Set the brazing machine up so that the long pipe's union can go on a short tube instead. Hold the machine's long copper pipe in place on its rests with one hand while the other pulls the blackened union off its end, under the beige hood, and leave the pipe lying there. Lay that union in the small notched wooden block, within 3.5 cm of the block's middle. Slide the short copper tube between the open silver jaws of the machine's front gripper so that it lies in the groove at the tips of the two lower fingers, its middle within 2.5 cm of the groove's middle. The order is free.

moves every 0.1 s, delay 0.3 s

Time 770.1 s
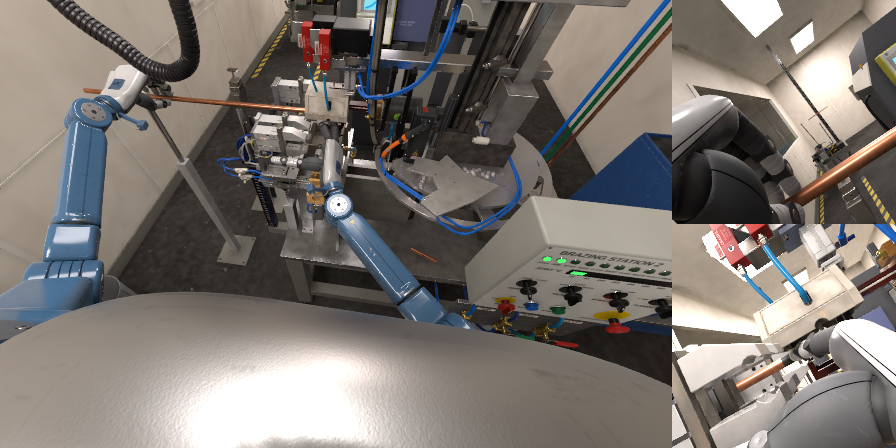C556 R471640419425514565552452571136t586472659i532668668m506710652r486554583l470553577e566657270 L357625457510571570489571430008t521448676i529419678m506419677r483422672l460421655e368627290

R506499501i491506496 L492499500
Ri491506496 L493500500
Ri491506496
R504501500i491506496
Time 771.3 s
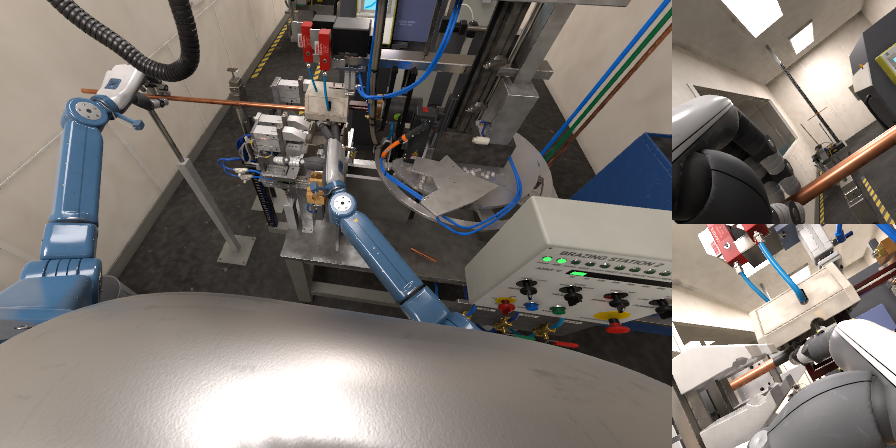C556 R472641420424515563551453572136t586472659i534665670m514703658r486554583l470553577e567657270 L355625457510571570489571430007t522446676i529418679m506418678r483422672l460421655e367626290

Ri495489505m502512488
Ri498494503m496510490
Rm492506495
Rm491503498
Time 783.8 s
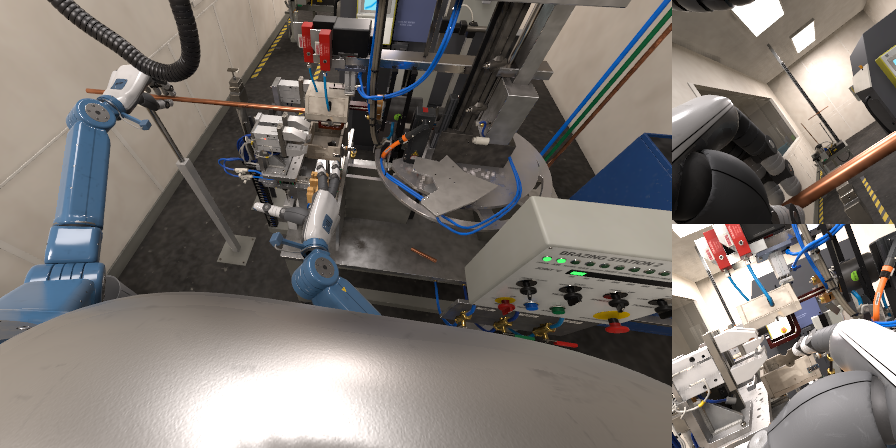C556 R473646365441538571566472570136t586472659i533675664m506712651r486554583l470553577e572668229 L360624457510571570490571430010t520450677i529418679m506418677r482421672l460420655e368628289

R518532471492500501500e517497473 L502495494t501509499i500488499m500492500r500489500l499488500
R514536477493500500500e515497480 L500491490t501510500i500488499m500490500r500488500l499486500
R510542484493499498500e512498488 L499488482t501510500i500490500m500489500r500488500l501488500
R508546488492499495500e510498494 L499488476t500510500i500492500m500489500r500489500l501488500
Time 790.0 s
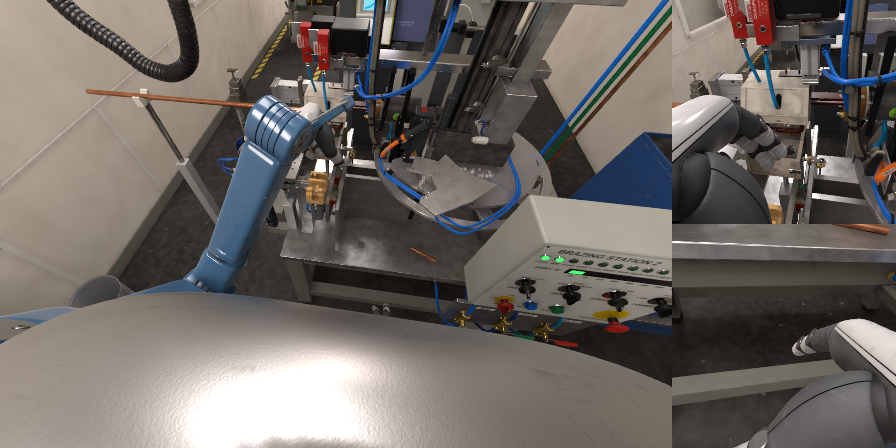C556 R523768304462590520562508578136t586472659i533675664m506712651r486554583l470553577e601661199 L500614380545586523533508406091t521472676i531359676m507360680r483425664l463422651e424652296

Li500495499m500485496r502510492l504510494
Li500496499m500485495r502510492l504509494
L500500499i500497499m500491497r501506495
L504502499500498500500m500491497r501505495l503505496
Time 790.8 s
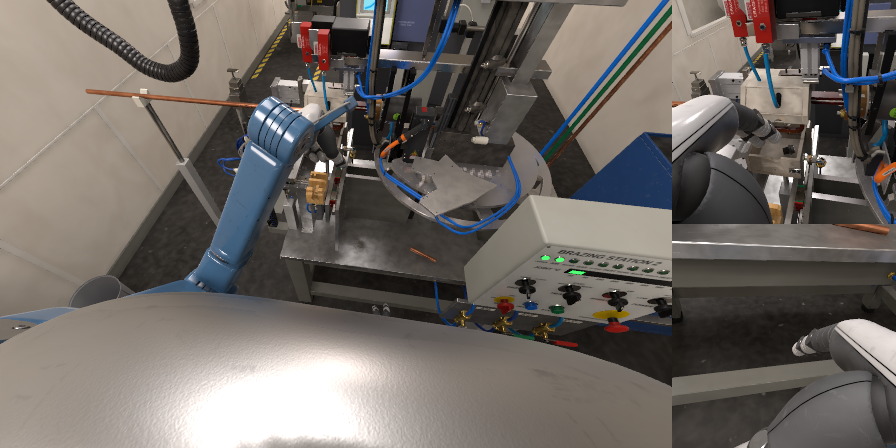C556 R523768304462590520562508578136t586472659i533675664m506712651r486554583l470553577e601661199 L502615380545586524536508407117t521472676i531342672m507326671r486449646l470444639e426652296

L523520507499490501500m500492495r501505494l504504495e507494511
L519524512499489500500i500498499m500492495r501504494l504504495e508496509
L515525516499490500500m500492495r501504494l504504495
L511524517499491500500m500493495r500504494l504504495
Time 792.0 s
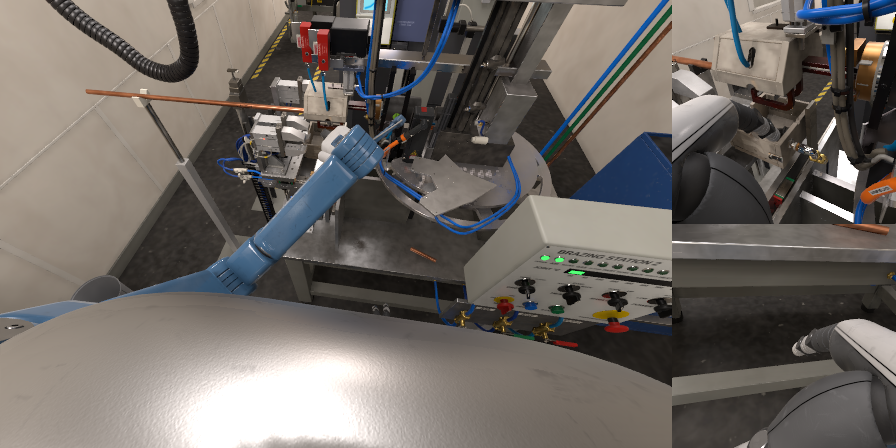C556 R523768304462590520562508578136t586472659i533675664m506712651r486554583l470553577e600661199 L517640400534587536564506423131t521472676i532339670m507300657r489466622l474461621e435650301

Lr500500497l505500497
Lm500498499r499500497
Lr499500497l504499497
Lm500498499r499500497
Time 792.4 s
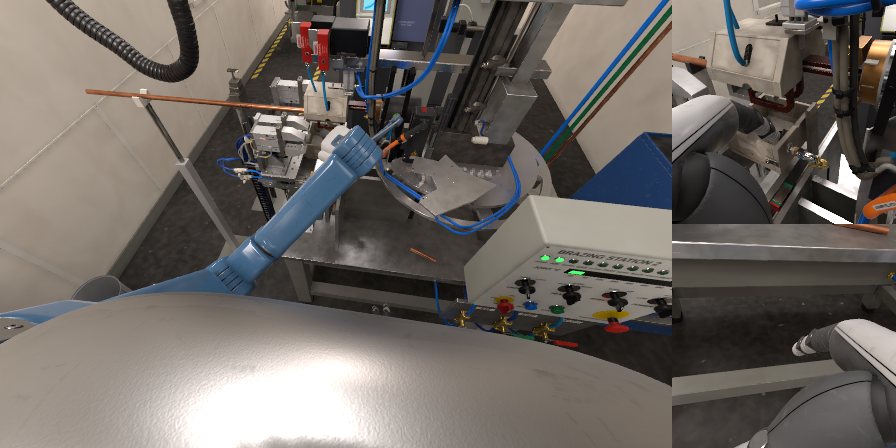C556 R523768304462590520562508578136t586472659i533675664m506712651r486554583l470553577e600661199 L516641402534587537565507424133t521472676i532339670m506298656r489467618l474462617e435650301

Ll504499497
Lm500498499r499499498l504500497
Lr499499498l504500497
Lm500498499r499499498l504500497
Lm500499500r499497501l504496501
Lr499499498l504499497
Lm500498499r500500497l504500496
Lr500500496l505501495
Lm500498498r499499497l504500496
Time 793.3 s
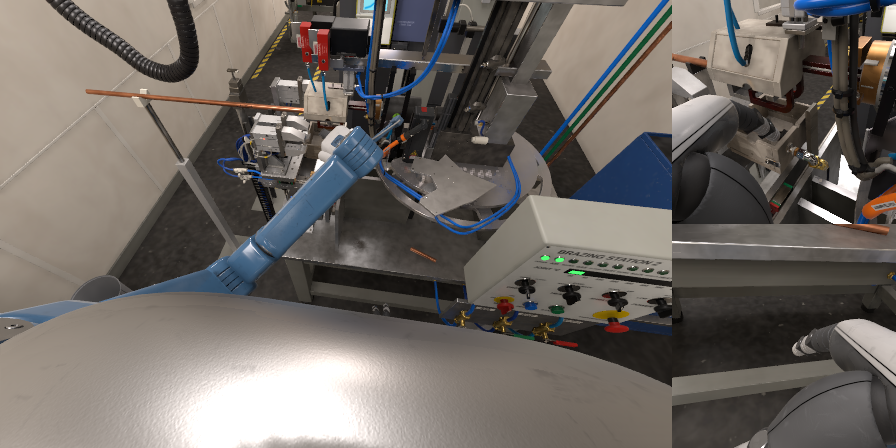C556 R523768304462590520562508578136t586472659i533675664m506712651r486554583l470553577e600661199 L516641402534587537565507424135t521472676i532339670m506293654r489465612l473460612e435650301

Lm500498498r499499498l504500497
Lr499499498l504500497
Lr499499498l504500497
Lr499499498l504499497
Lr499499498l504499497
Lr499499498l504499497
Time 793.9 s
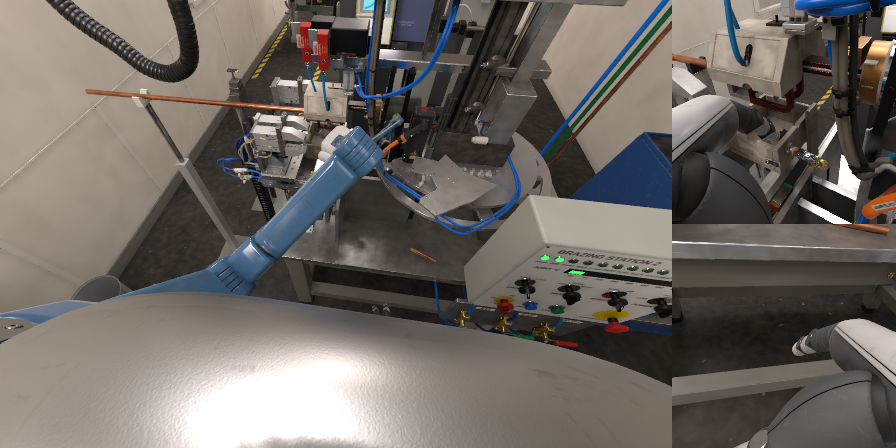C556 R523768304462590520562508578136t586472659i533675664m506712651r486554583l470553577e600661199 L516641402534587537565507424137t521472676i532339670m506289651r489464604l474461605e435650301

Lr499499498l503499497
Lr499499499l503499497
Lr499498499l503499497
Li501492496m500499500r499498499l503499497
Lr499498499l503499497
Li501493496m500499499r499499498l503499497
Li501496498m500498498r499499498l503499497
Li500498499r499499498l503499497
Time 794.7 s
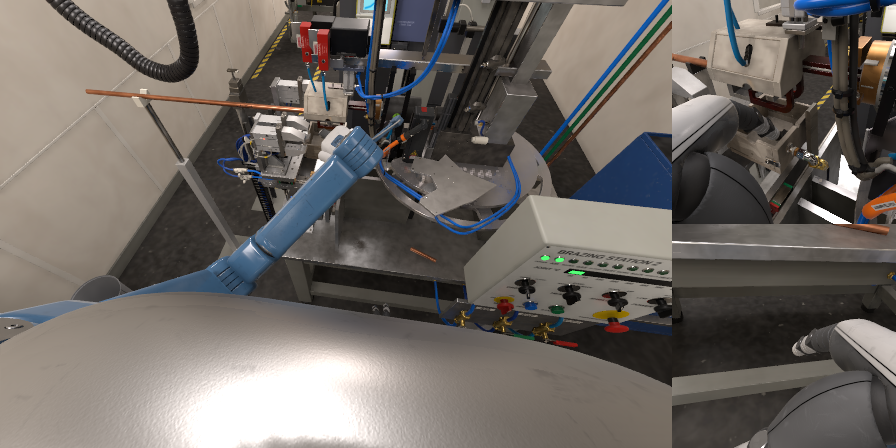C556 R523768304462590520562508578136t586472659i533675664m506712651r486554583l470553577e600661199 L516641402534587537565507424137t521472676i532332667m506288651r489461599l474460601e435650301

Lr499498499l503499497
Li500499500r499498499l503499497
Lr499498499l503499497
Li500498499r499498499l503499497
Li500496498r499498499l503499497
Lr499498499l502499497
Lr499498498l502499497
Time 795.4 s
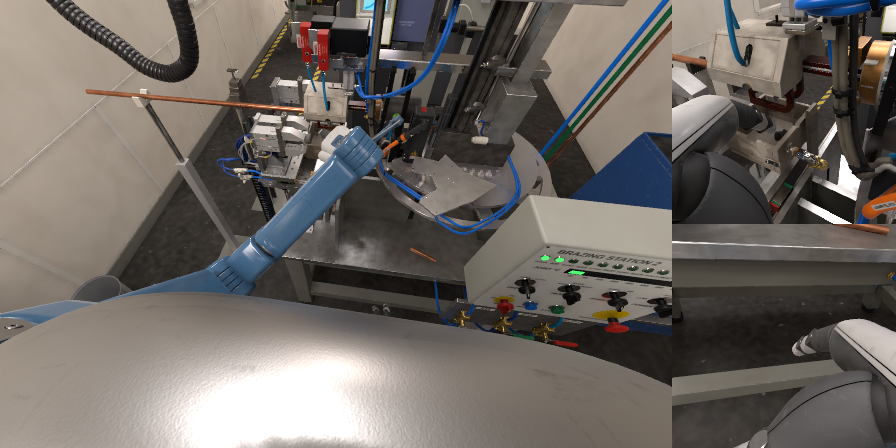C556 R523768304462590520562508578136t586472659i533675664m506712651r486554583l470553577e600661199 L516641402534587537565507424137t521472676i533325664m506286649r488458594l473458595e435650301

Li500498499l502499497
L498501501i501498498r499498498l502499497
L498504503501499500500i501497498l502499497
L497508506503499499500r499498499l502499497
L496510508504498499500i500497498r499498499l502499497
L495512510504498499500i500499499r499498499
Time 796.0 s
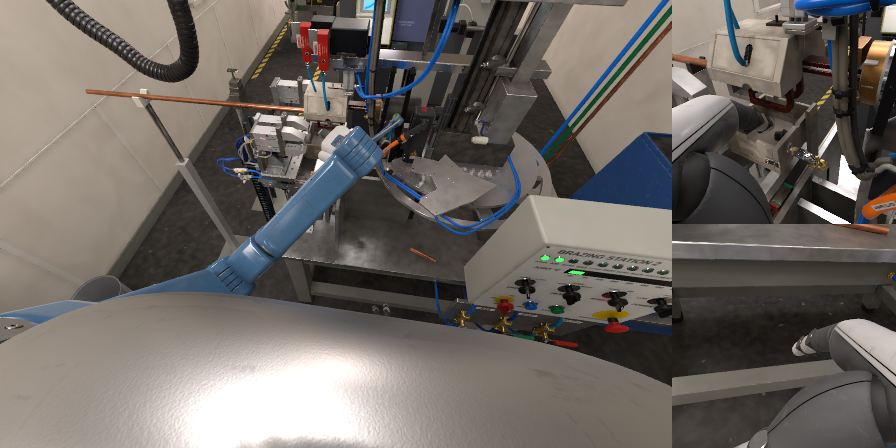C556 R523768304462590520562508578136t586472659i533675664m506712651r486554583l470553577e600661199 L516642402534587537565507424137t521472676i533325664m506286649r488455591l473457591e435650301

L495512510504499499500r499498498l502499498e486498501
L495512509503500499500i500501501l502499498e483496504
L494510510502501500500r499498498l501499498
L496510509502503500500l501499498
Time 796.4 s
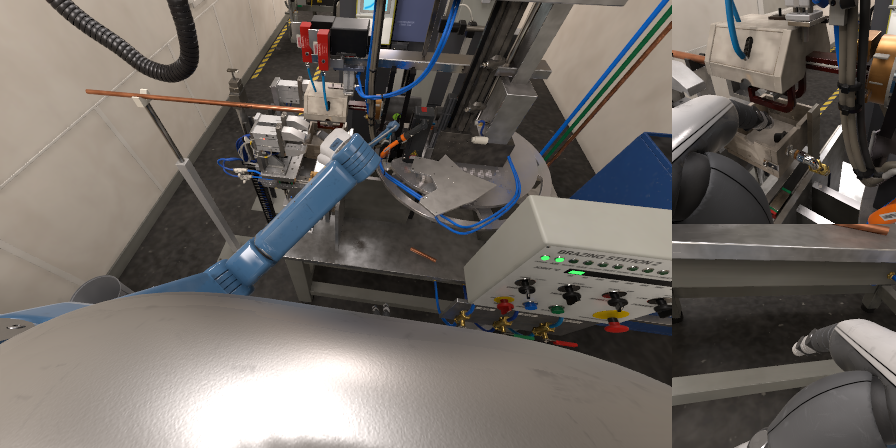C556 R523768304462590520562508578136t586472659i533675664m506712651r486554583l470553577e600661199 L515646407534584542567510426137t521472676i534321661m506286649r487453589l473456589e432651299

L496509509502503499500r499498499l501499498
L496508508501504499500r500498499l502499498
L497507508500505500500r500498499l502498498
L498506508501504500500r500498498
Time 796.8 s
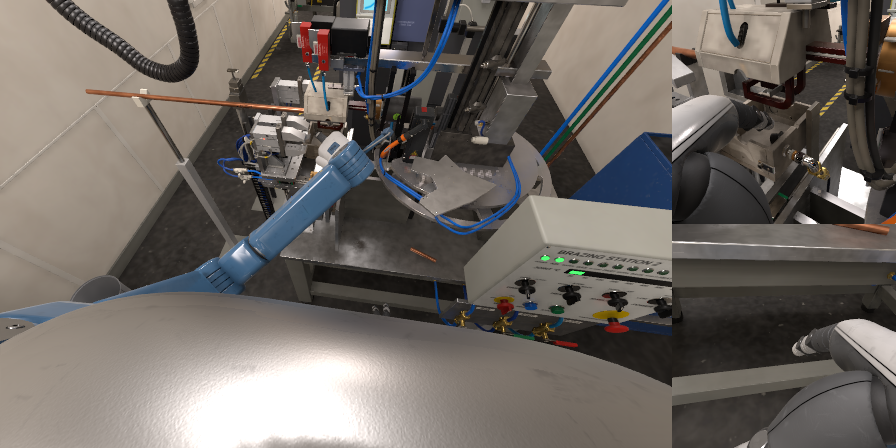C556 R523768304462590520562508578136t586472659i533675664m506712651r486554583l470553577e600661199 L513651411535583543565512425137t521472676i534322662m506286649r487451587l472454586e427650300

L499505508501504499500l501499498
L500504506501503499500r499498499l501499498
L500502505501503499500r499498499l501499498
L501502504l501498498
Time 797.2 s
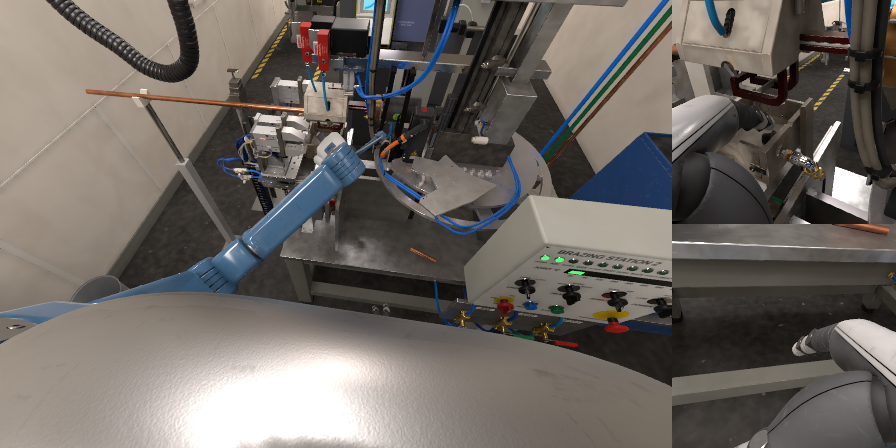C556 R523768304462590520562508578136t586472659i533675664m506712651r486554583l470553577e600661199 L513655415538583542560512421137t521472676i534322662m506286649r487448585l472453584e424650300

L500501503501501500500
Ll501498498
Ll500499498
L500499499l500499498
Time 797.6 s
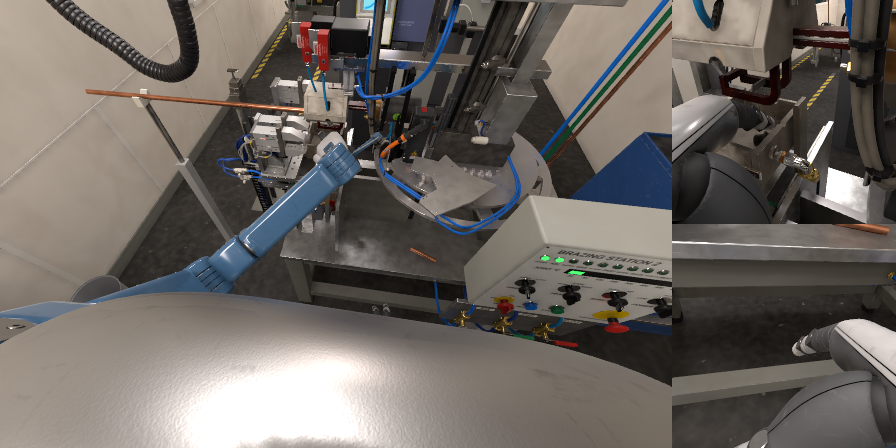C556 R523768304462590520562508578136t586472659i533675664m506712651r486554583l470553577e600661199 L513657418540582541557512419137t521472676i534322662m506286649r486446583l471451582e423649300

Ll500498498
hold
Ll501498499
L500499499499500500500l501498499
L501499499495500502500e504494511
L502499499492500503500
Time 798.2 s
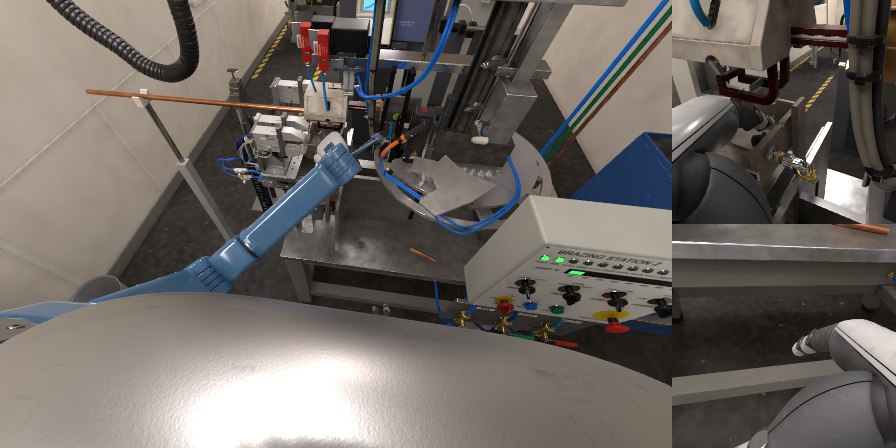C556 R523768304462590520562508578136t586472659i533675664m506712651r486554583l470553577e600661199 L513657418540582541557513419137t521472676i534322662m506286649r486446583l470448578e423649300

L501498500493501502500
L500500499495501502500
L499500499497500501500
L500500499497500501500
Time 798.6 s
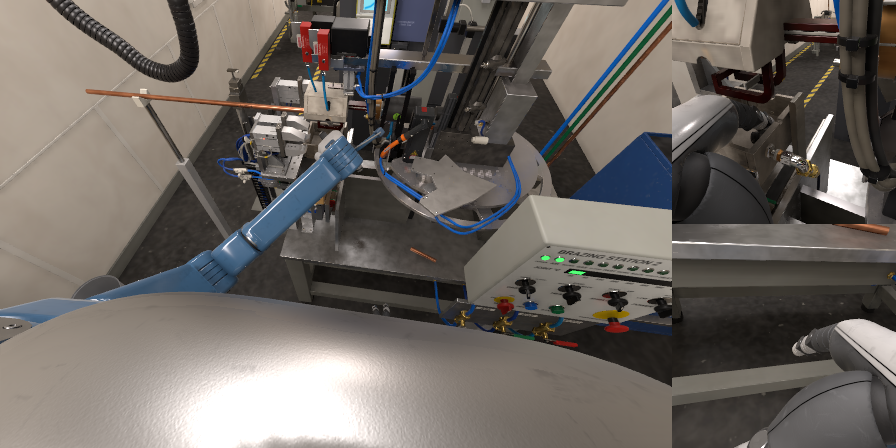C556 R523768304462590520562508578136t586472659i533675664m506712651r486554583l470553577e600661199 L514657417538586534556508418137t521472676i534322662m506286649r486446583l470447578e425647304

L500500499497500501500
L500499500497500501500
L500499499500500500500i500499499
L499499499i499498498
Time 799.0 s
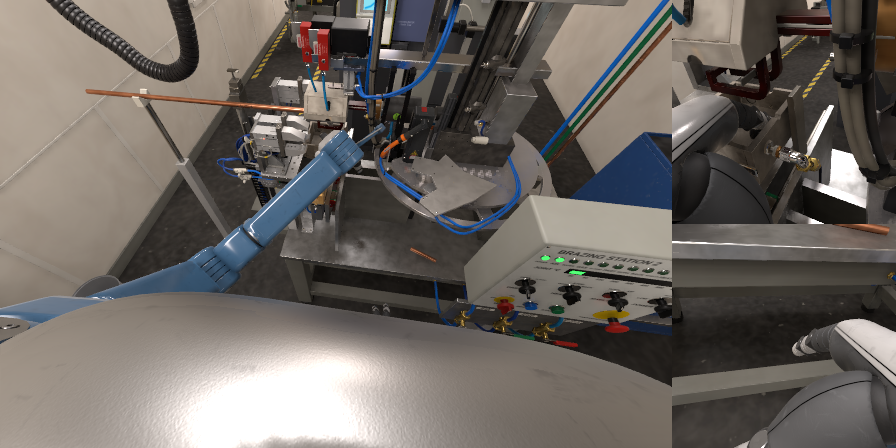C556 R523768304462590520562508578136t586472659i533675664m506712651r486554583l470553577e601661199 L514658417537588530556504417137t521472676i534322662m506286649r486446583l470447578e426646306

Li499499499
Li499501501
Li500503502
Li500502501
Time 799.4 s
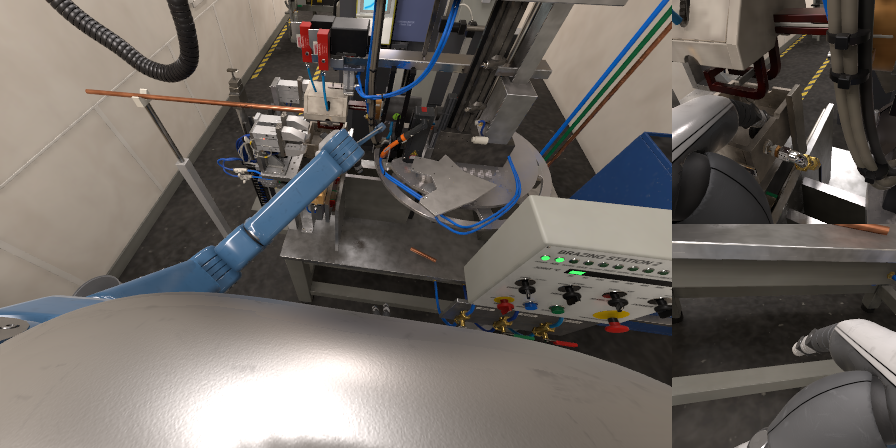C556 R523768304462590520562508578136t586472659i533675664m506712651r486554583l470553577e600661199 L514658417537588530556504417137t521472676i533321661m506286649r486446583l470447578e426646306

Li501501501
Li501501501
Li500500501
hold
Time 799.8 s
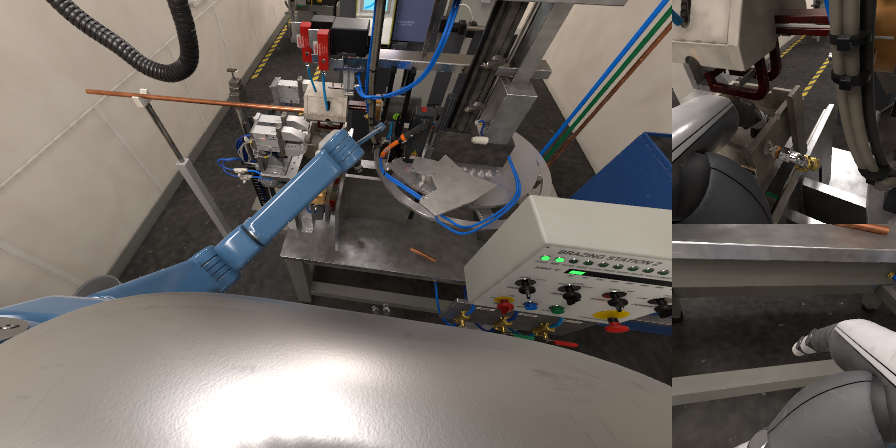C556 R523768304462590520562508578136t586472659i533675664m506712651r486554583l470553577e600661199 L514658417537588530556504417137t521472676i533323662m506286649r486446583l470447578e426646306

Li499497498
Li499497498
Li499497498
L499500499i500498498
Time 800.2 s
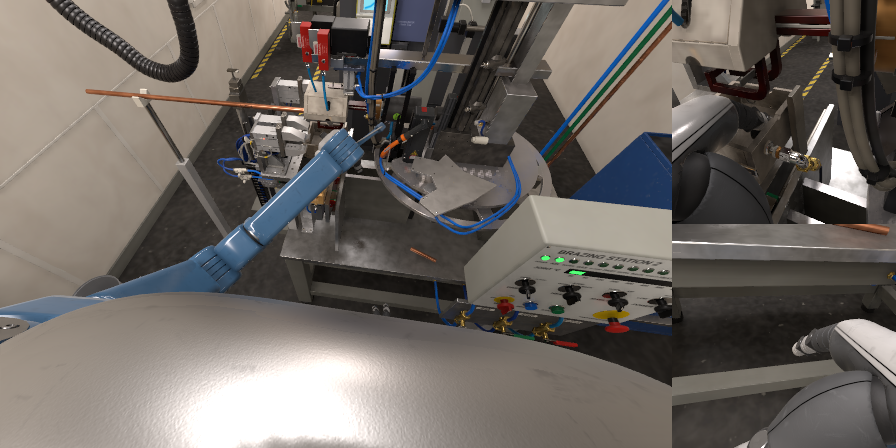C556 R523768304462590520562508578136t586472659i533675664m506712651r486554583l470553577e600661199 L514658417537588530556505417137t521472676i533322662m506286649r486446583l470447578e426646306

L498500499i501500500
L495499498500502501500i501499499
L492498497499503501500i501497498
L490498497499504500500i500497498
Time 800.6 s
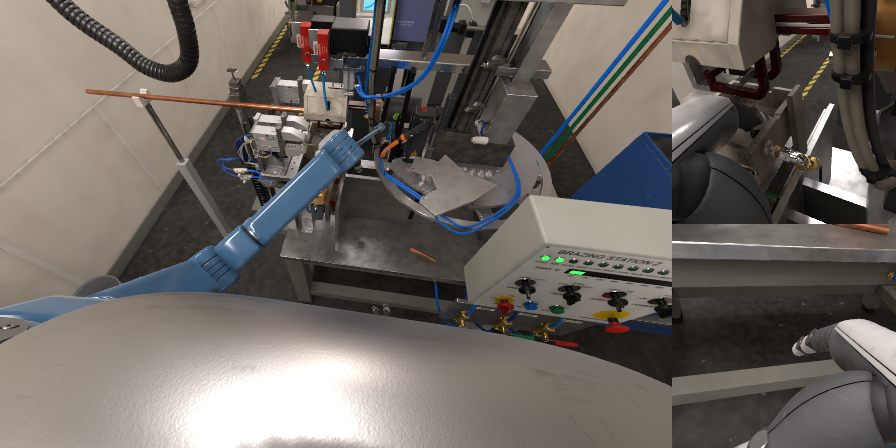C556 R523768304462590520562508578136t586472659i533675664m506712651r486554583l470553577e600661199 L513658417537588530556505417137t521472676i533322662m506286649r486446583l470447578e426646306

L490498497499504500500i499497498
L489498497499504500500
L492497497498503500500i499500500
L495498498499502500500i500501501
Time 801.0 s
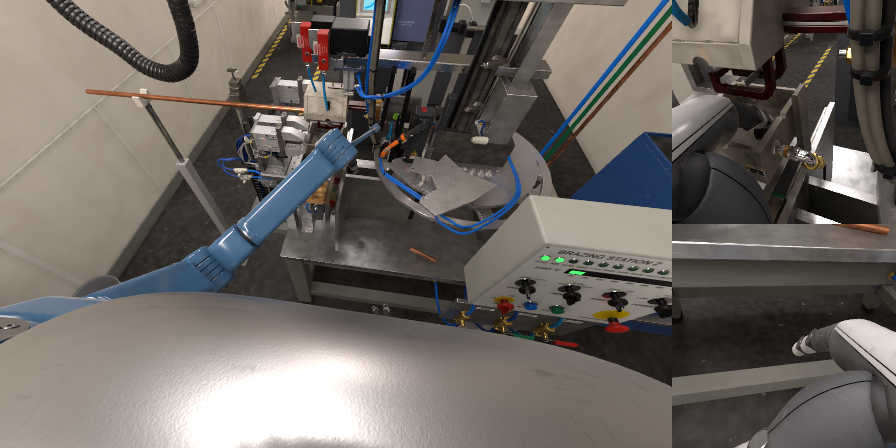C556 R523768304462590520562508578136t586472659i533675664m506712651r486554583l470553577e601661199 L510658416537589527551504414137t521472676i534319660m506286649r486446583l470447578e421646305

Li500502501
Li500502501
Li500504503
hold
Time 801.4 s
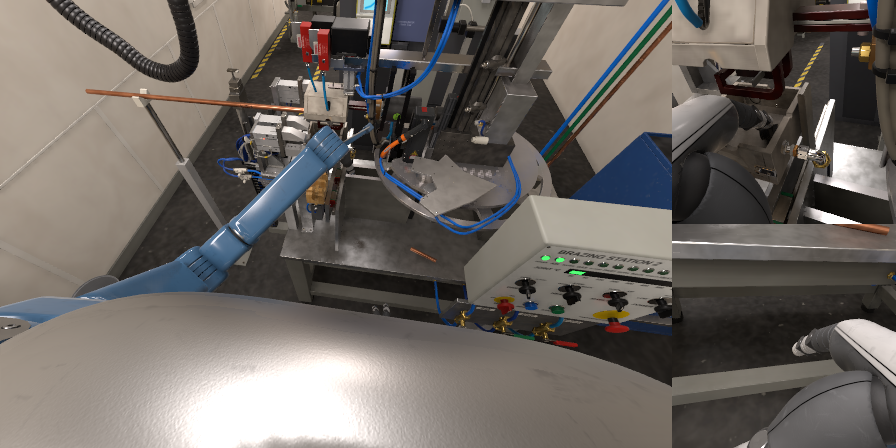C556 R523768304462590520562508578136t586472659i533675664m506712651r486554583l470553577e601661199 L508658416538589525549503413137t521472676i533320661m506286649r486446583l470447578e418645305

Li500504503
hold
Li500498499
Li499497498
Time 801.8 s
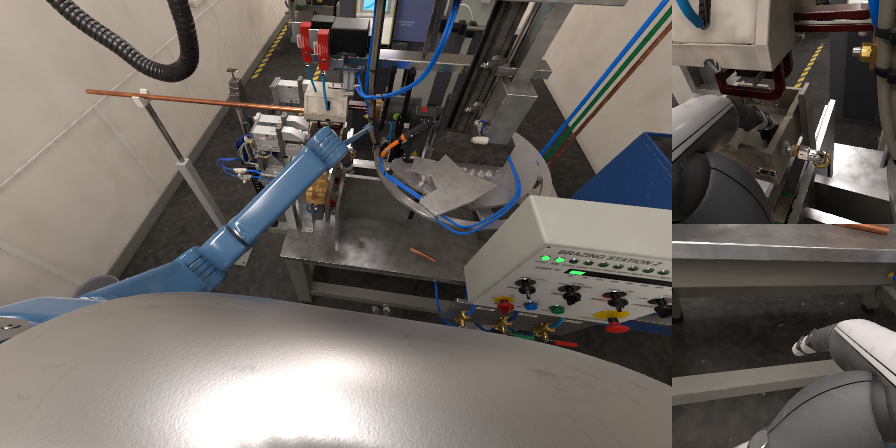C556 R523768304462590520562508578136t586472659i533675664m506712651r486554583l470553577e601661199 L508657416538589525549504413137t521472676i534323663m506286649r486446583l470447578e418645305

Li498497498
Li498497497
Li499497497
hold
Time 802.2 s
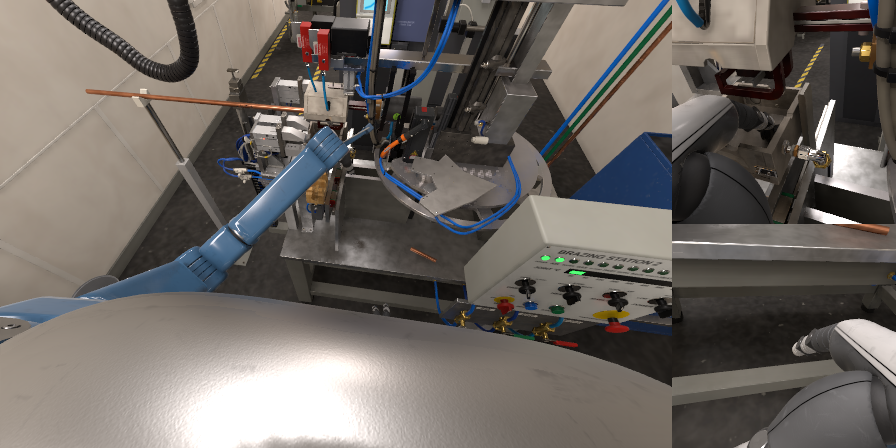C556 R523768304462590520562508578136t586472659i533675664m506712651r486554583l470553577e601661199 L508658416538589525549504413137t521472676i533320661m506286649r486446583l470447578e418645305

L500499499i501497498
L502499500502499499500i502497498
L504498500503498499500i503497498
L506498499504498498500i501498499
L507498500504499498500i499500500
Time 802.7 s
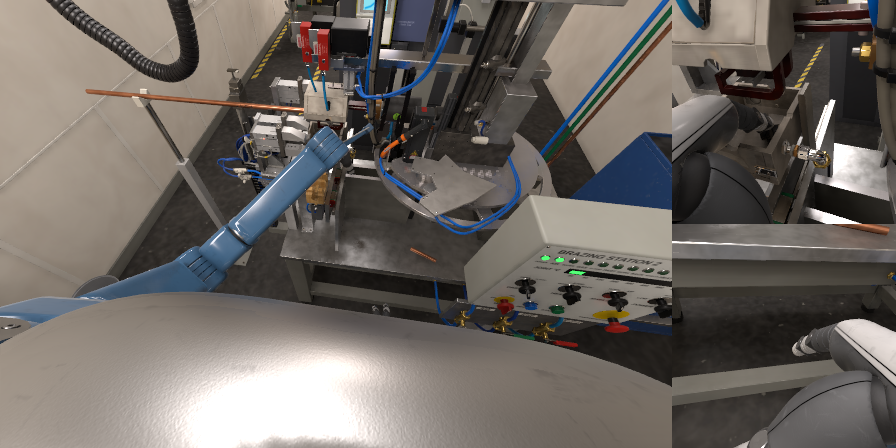C556 R523768304462590520562508578136t586472659i533675664m506712651r486554583l470553577e601661199 L508657416538589525549504413137t521472676i533320661m506286649r486446583l470447578e418646304

L508500500503501499500i499503502
L507500501501502500500i499504503
L506500501497503501500
L504499500494502503500
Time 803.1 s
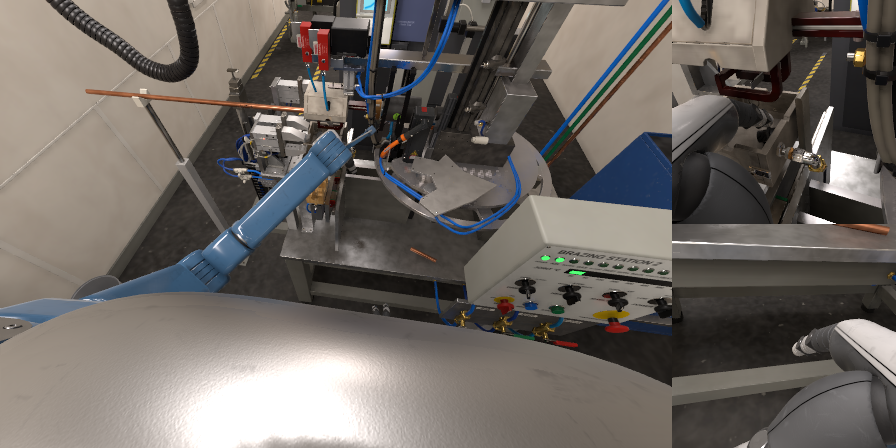C556 R523768304462590520562508578136t586472659i533675664m506712651r486554583l470553577e600661199 L510657417539587530551507414137t521472676i534319660m506286649r486446583l470447578e420647303

L502499500492501504500i500499499e508489517
L501500499491500504500i501497498
L500501499490498504500i502497498
L500501499491498504500i502497498
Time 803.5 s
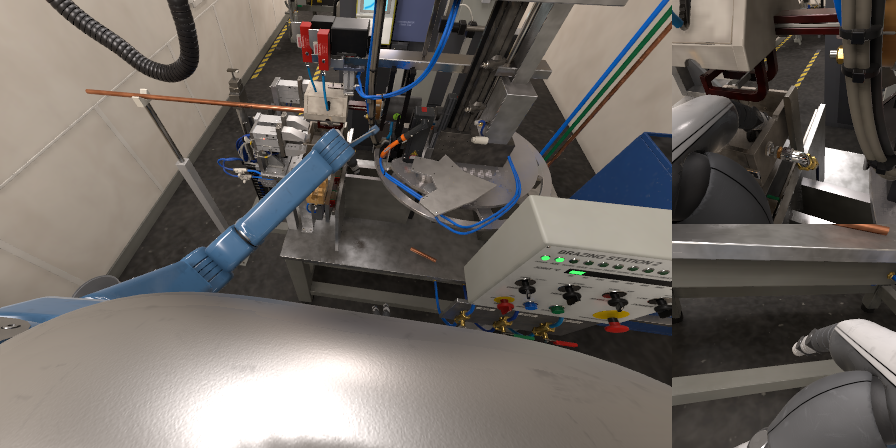C556 R523768304462590520562508578136t586472659i533675664m506712651r486554583l470553577e601661199 L512658417538589525548504412137t521472676i533322662m506286649r486446583l470447578e423644307

L500500499i501497498
Li500498498
Li499499499
Li498498498
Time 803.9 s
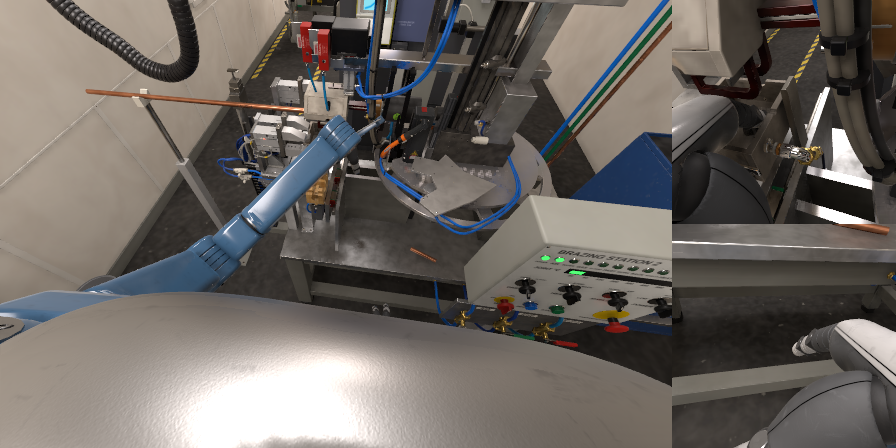C556 R523768304462590520562508578136t586472659i533675664m506712651r486554583l470553577e600661199 L512658417533593515550496414137t521472676i535318659m506286649r486446583l470447578e426642312

Li498497497
hold
hold
L500499499502499499500i502497498
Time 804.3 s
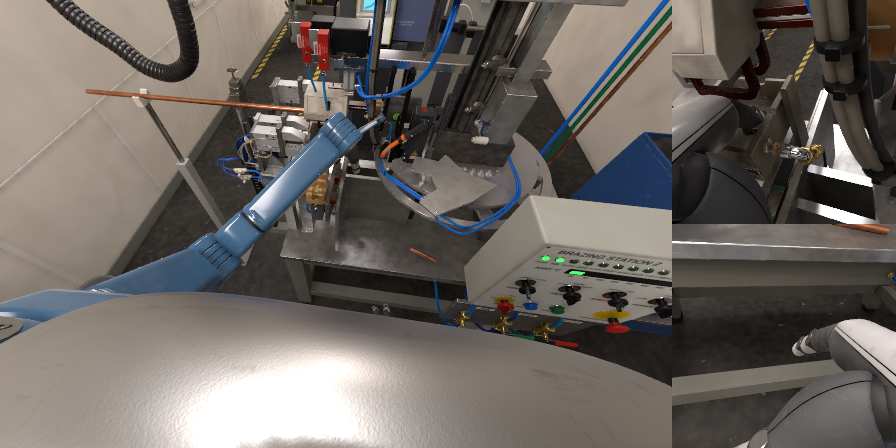C556 R523768304462590520562508578136t586472659i533675664m506712651r486554583l470553577e601661199 L512658416533593514550496414137t521472676i533319660m506286649r486446583l470447578e427642312

L501499500505499498500i503497498
L501499501508499497500i505497498
L500498501509498496500i501501501
L500498501509498496500i499503502
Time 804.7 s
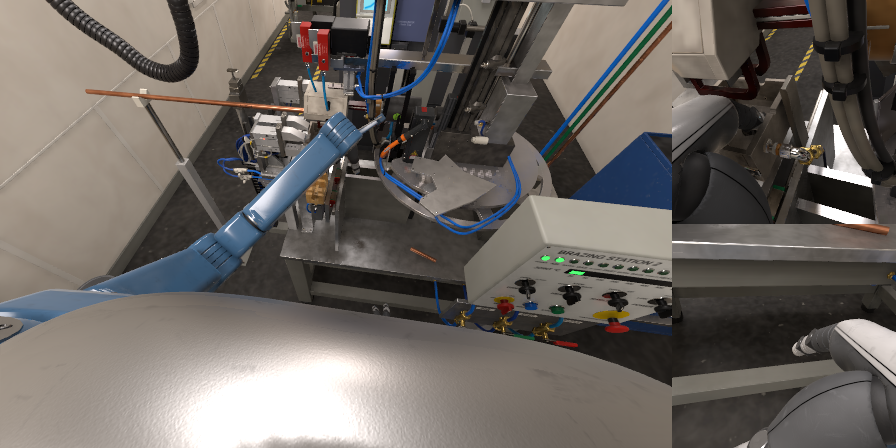C556 R523768304462590520562508578136t586472659i533675664m506712651r486554583l470553577e600661199 L512658416533593516551497414137t521472676i533319660m506286649r486446583l470447578e426643310

L499499502509498496500i498504503
L496499503509497497500i498504503
L494499502508497497500i499503502
L495498501506498498500i499500500
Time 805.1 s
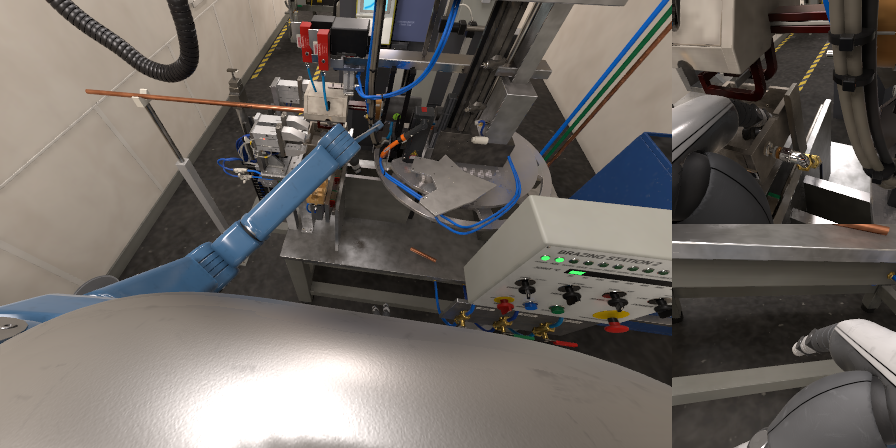C556 R523768304462590520562508578136t586472659i533675664m506712651r486554583l470553577e600661199 L513658418537588528553505415137t521472676i535319660m506286649r486446583l470447578e424646306

L496499500503498499500i500499500
Li500501500e498499501
Li500499499
hold
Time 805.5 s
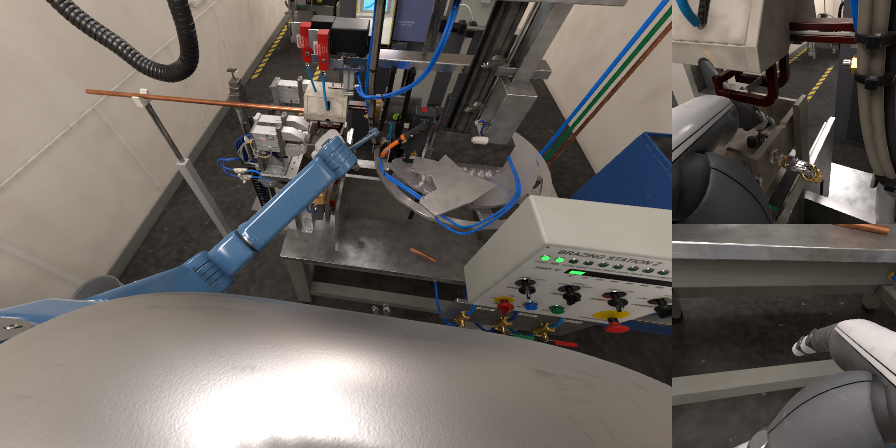C556 R523768304462590520562508578136t586472659i533675664m506712651r486554583l470553577e601661199 L511658420539584538556511418137t521472676i533322662m506286649r486446583l470447578e422648302

Li500497498
Li500503502m500497497
hold
Li500503501m500497497
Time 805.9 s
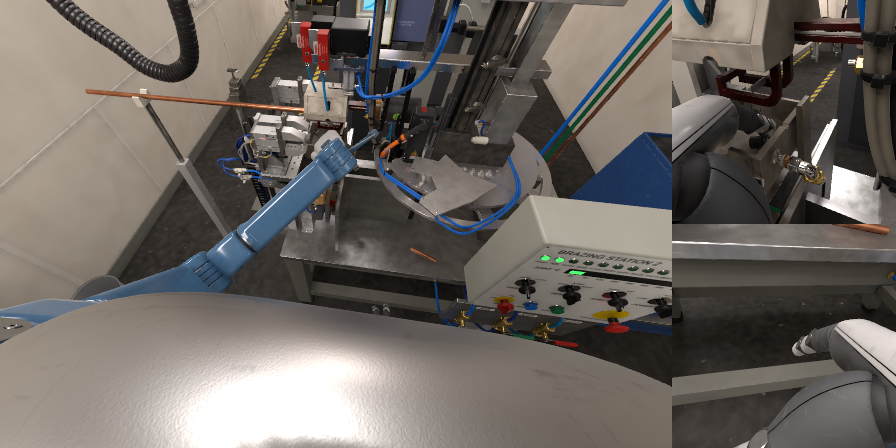C556 R523768304462590520562508578136t586472659i533675664m506712651r486554583l470553577e600661199 L511658420539584538556511418137t521472676i533325664m506286649r486446583l470447578e421647303

Li500502501
Li500499499
Li500496498
Li500496498
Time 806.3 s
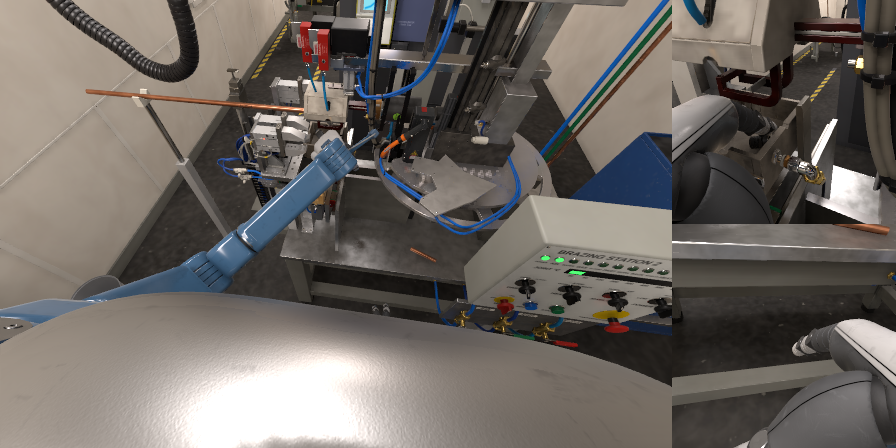C556 R523768304462590520562508578136t586472659i533675664m506712651r486554583l470553577e600661199 L511658420539584538556511418137t521472676i532333669m506282645r486446583l470447578e421647303

hold
hold
Li500501500
Li500501501
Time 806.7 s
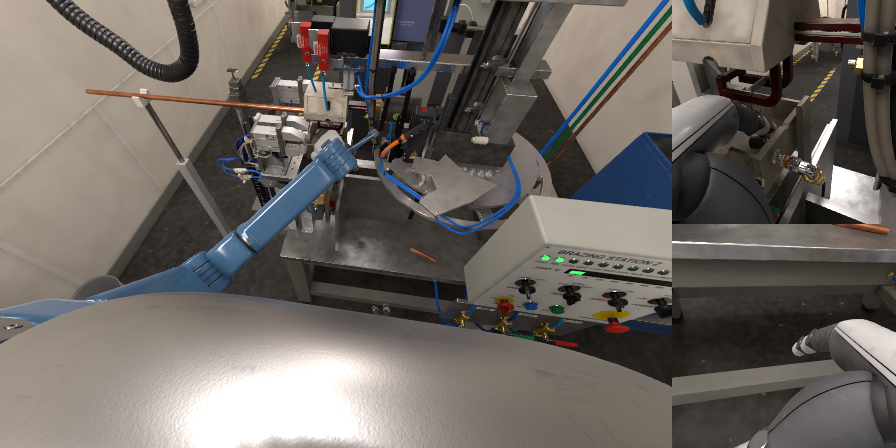C556 R523768304462590520562508578136t586472659i533675664m506712651r486554583l470553577e600661199 L511658420539584538556511418137t521472676i532329667m506282645r486446583l470447578e421647303

hold
Li500501501
Li500501500
L500498499499502500500
L499498498497504500500
L499498497495504500500i500502501
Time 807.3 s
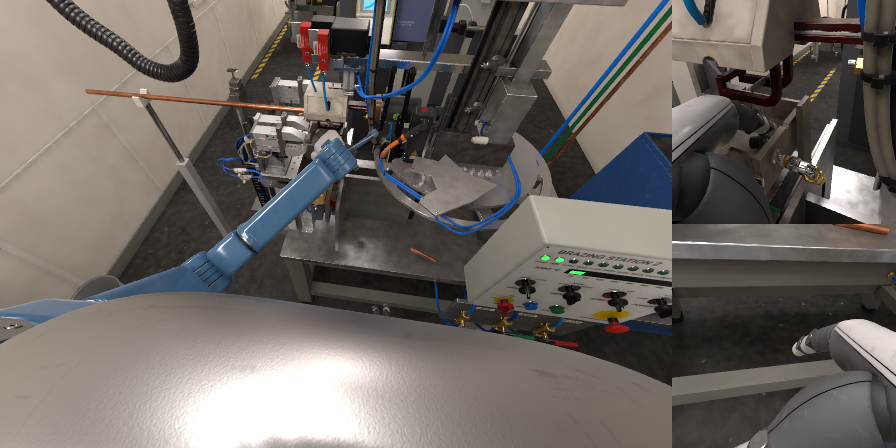C556 R523768304462590520562508578136t586472659i533675664m506712651r486554583l470553577e600661199 L511658420539584538556511418137t521472676i532331668m506282645r486446583l470447578e421647303

L499498497493504501500i500503502
L500498498492503502500
L500498499492502502500i500500501
L500498499492501502500i500498499
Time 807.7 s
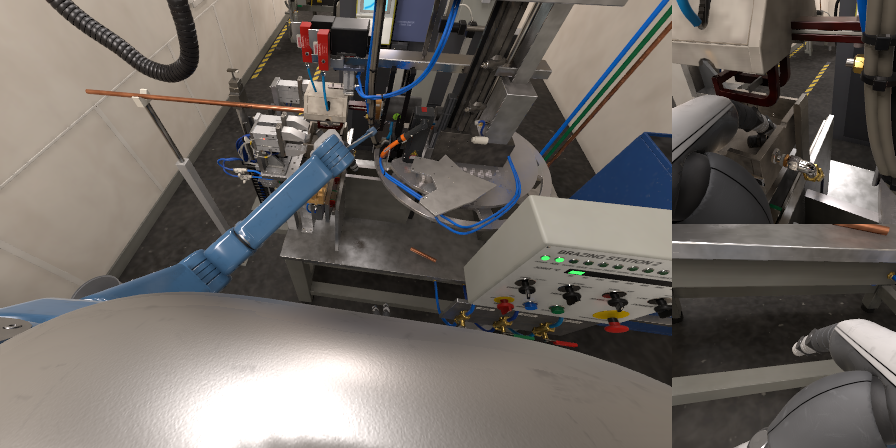C556 R523768304462590520562508578136t586472659i533675664m506712651r486554583l470553577e601661199 L511658419540586532552507415137t521472676i532333668m506282645r486446583l470447578e420646305

L499497499492500502500i500497498
L499496498493498502500
L499496498494497502500i500496498
L500496497495496501500
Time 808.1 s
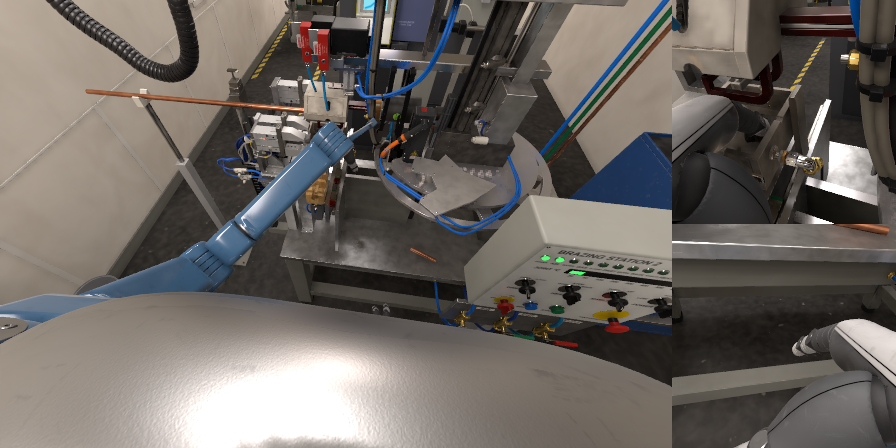C556 R523768304462590520562508578136t586472659i533675664m506712651r486554583l470553577e600661199 L511658418539590521550498414137t521472676i532335670m506282645r486446583l470447578e423643309

L500495497495496501500
L500496497496496501500i500497498
L499496499497497501500
L499498499i500497498
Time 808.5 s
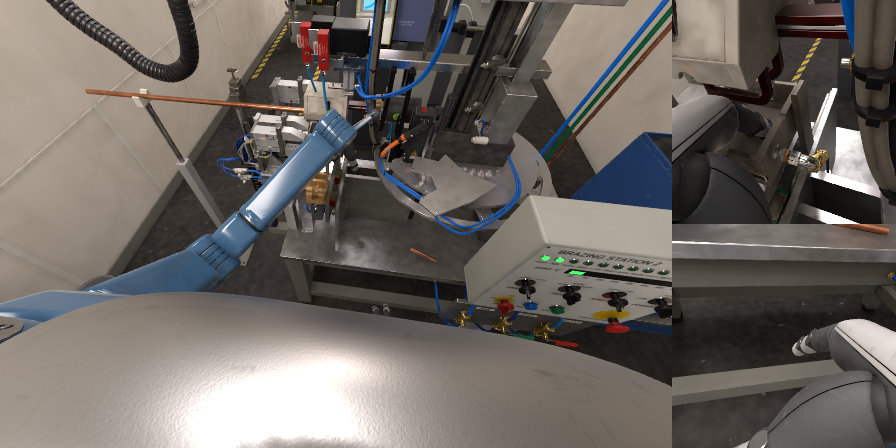C556 R523768304462590520562508578136t586472659i533675664m506712651r486554583l470553577e600661199 L510657417537592515554492416137t521472676i532332668m506282645r486446583l470446578e427642312

Li500496498
Li500496498
Li500497498
hold
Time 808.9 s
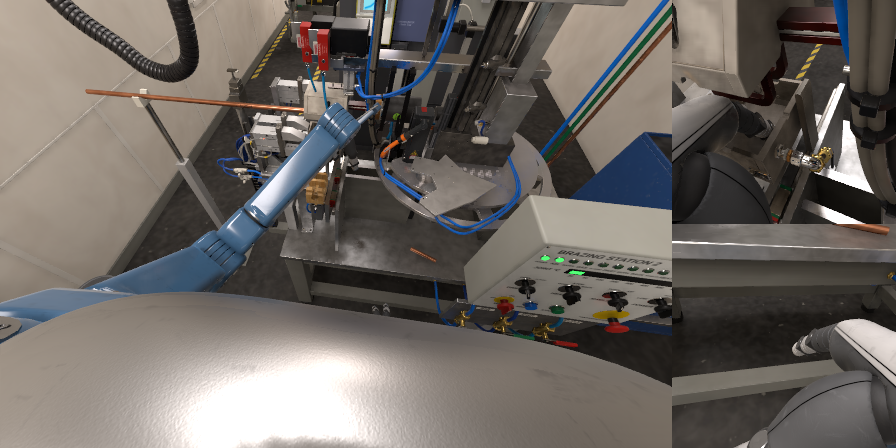C556 R523768304462590520562508578136t586472659i533675664m506712651r486554583l470553577e600661199 L510656417535593512557489419137t521472676i532333669m506282645r486446583l470446578e429641313

Li500498499
Lm499507507
hold
Lm500507507
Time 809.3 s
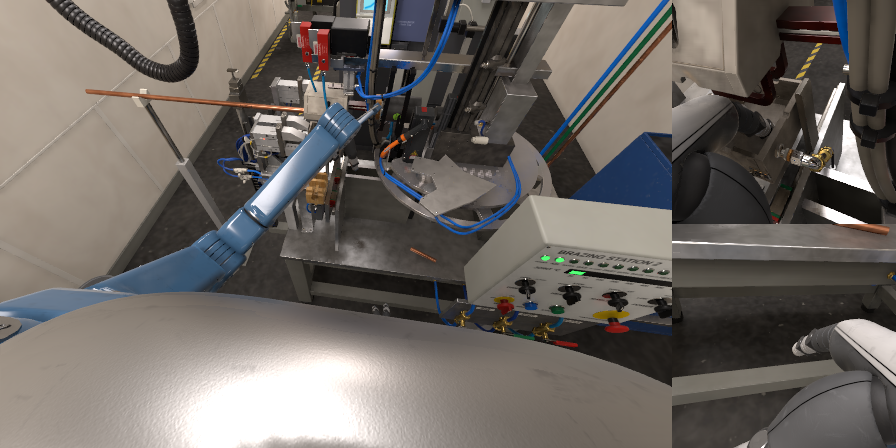C556 R523768304462590520562508578136t586472659i533675664m506712651r486554583l470553577e600661199 L510656417535593512557489419137t521472676i532332668m506282645r486446583l470446578e429641313

Li500501500m500507507
Lm500507506
Li500498499
Li500496498m500503502
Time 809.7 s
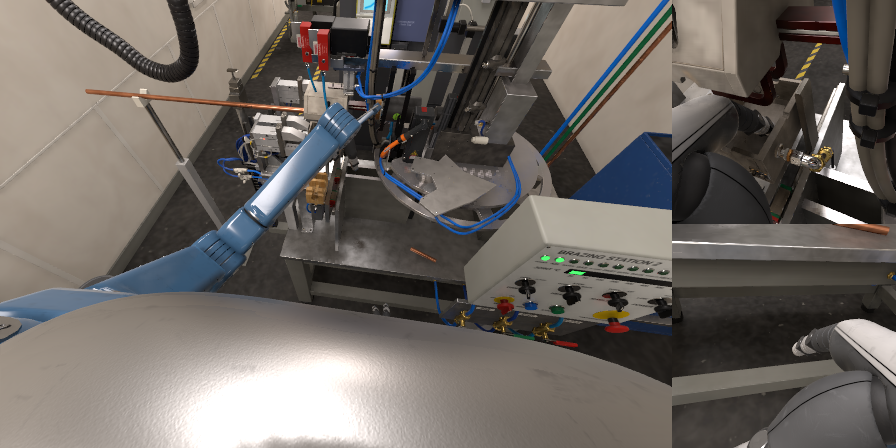C556 R523768304462590520562508578136t586472659i533675664m506712651r486554583l470553577e600661199 L510656417535593512557489419137t521472676i532329667m506290653r486446583l470446578e429641313

Lm500504503
Li500497498m501507505
Lm502508506
Li499497498m503508506
